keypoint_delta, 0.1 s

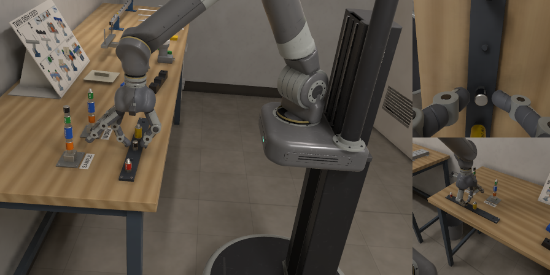R -159 622 1103, 0 100 0, -100 0 -1, 26, tips 0 -26 176, 30 124 157, 0 23 178, -30 124 157. Base. Camera 1541, 4 48 88, 100 -8 0

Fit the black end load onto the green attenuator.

R500502500491500500509500500t500505500i500500500m500495500r500500500 B500500500
